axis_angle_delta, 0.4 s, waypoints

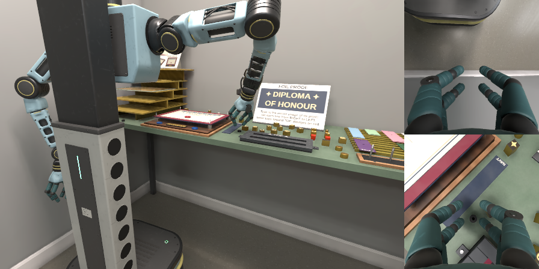R 387 -390 852, 36 30 -88, 64 -77 0, 27, tips 18 -22 131, 19 22 131, -19 22 131, -19 -22 131. L -40 358 484, -19 0 -98, -98 0 19, 25, tips 18 21 131, 19 -21 131, -19 -21 131, -19 21 131. Base. Camera -582 -608 1074, 88 37 -29, 39 -92 2

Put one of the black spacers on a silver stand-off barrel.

right position: 0.1 -0.1 -2.7; gripper: 2.7; thumb: 0.0 0.0 0.0; index: 0.0 0.0 0.0; middle: 0.0 0.0 0.0; ring: 0.0 0.0 0.0
left position: 0.0 0.0 0.0; rotation: -0.64 0.77 0.01 0.1; gripper: 2.6; thumb: 0.0 0.0 0.0; index: 0.0 -0.1 0.0; middle: 0.0 0.0 -0.1; ring: 0.0 0.0 0.0
